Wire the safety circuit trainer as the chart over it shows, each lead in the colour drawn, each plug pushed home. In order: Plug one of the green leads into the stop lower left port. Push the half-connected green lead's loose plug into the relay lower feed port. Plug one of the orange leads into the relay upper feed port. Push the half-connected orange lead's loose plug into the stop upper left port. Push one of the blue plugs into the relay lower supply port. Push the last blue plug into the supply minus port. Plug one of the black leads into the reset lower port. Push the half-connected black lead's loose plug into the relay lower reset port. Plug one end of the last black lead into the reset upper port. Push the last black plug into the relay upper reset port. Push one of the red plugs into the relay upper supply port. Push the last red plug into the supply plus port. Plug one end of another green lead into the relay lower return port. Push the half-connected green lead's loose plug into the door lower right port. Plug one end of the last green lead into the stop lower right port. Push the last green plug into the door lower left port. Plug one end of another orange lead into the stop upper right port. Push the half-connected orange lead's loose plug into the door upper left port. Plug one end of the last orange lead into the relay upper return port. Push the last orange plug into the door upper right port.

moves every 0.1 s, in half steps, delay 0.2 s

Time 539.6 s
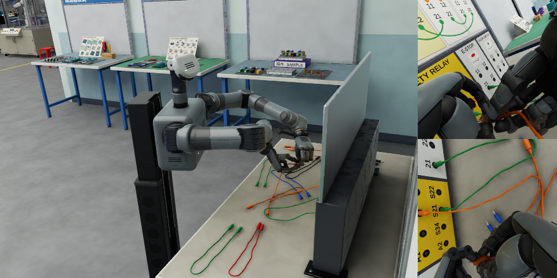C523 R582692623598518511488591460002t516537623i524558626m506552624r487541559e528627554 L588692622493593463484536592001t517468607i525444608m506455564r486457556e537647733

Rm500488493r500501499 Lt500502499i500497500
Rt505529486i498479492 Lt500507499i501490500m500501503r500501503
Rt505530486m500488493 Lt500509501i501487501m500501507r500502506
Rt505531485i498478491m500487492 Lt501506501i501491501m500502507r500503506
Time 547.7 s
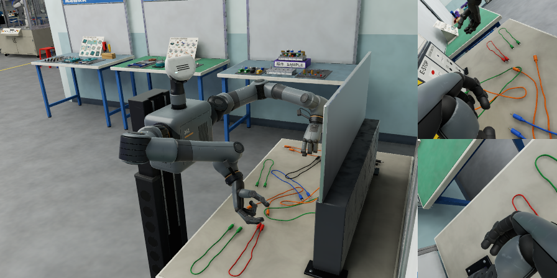C523 R526678512582524448454582465037t517520623i526573624m506574624r487540567e432612511 L595680621500600500545500589014t517475608i526432609m506456575r487460566e557630712

L499498498 B500500417
B500500416
B500500413
L500500500 B500500413
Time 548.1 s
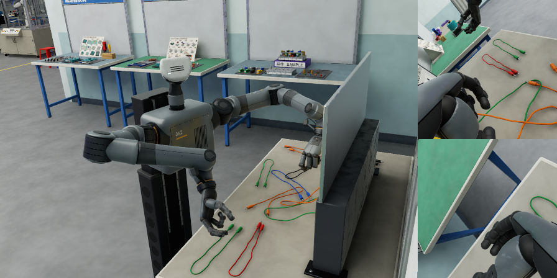C523 R495678498568524431447582477037t517520623i526573624m506574624r487540567e403612519 L587680587500600500565500576014t517475608i526432609m506456575r487460566e571630685

B500500412
B500500412
B500500412
B500500413
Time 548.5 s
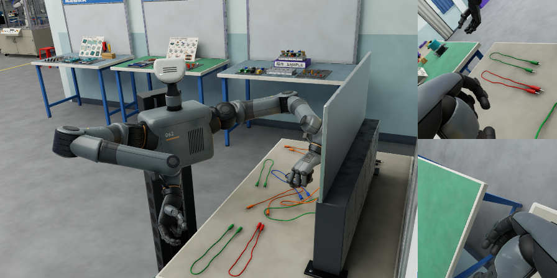C523 R458678490548524416443582491037t517520623i526573624m506574624r487540567e374612534 L570680554500600500582500557014t517475608i526432609m506456575r487460566e579630652

B500500414
B500500416
B500500418
B500500421
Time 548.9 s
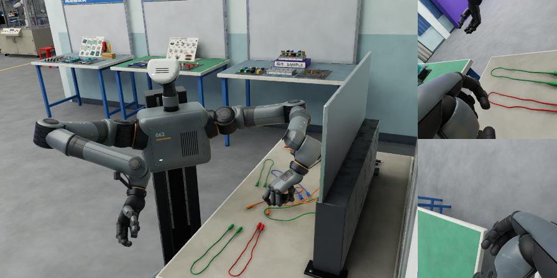C523 R420678493525524406443582506037t517520623i526573624m506574624r487540567e350612557 L544680525500600500594500534014t517475608i526432609m506456575r487460566e579630618

B500500423
B500500426
B500500431
L501500502 B500500435
